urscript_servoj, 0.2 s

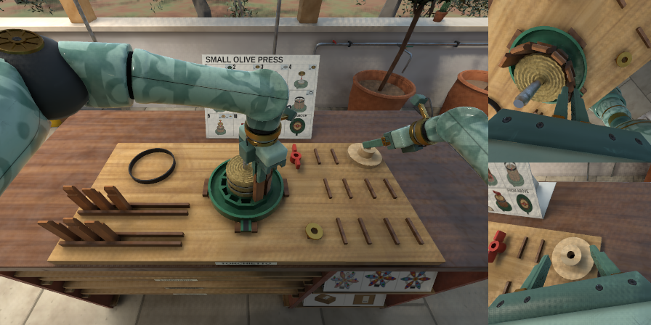R joints 45 50 -28 74 88 -70 -2, 624 -422 115, 60 25 -77, 38 -92 0, 75. L joints 105 4 -107 86 127 -89 45, 448 -37 164, -1 -1 -100, -87 -50 1, 8. Torso joints 360. Base. Head 0 48. Camera 137 0 555, 67 0 -74, 0 -100 0
servoj([0.7895, 0.8691, -0.4856, 1.2879, 1.5416, -1.2243, -0.0268]) # right
rq_move(81) # right
servoj([1.8390, 0.0632, -1.8637, 1.4927, 2.2247, -1.5496, 0.7866]) # left
rq_move(237) # left
set_torso([0.360])
set_base([0.000, 0.000, 0.0000])
set_head([-0.0013, 0.8367])

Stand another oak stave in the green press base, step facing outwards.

servoj([0.7900, 0.8685, -0.4857, 1.2868, 1.5416, -1.2244, -0.0273]) # right
servoj([1.8220, 0.0601, -1.8694, 1.4860, 2.2060, -1.5392, 0.7822]) # left
rq_move(255) # left
set_base([0.000, 0.000, -0.0002])
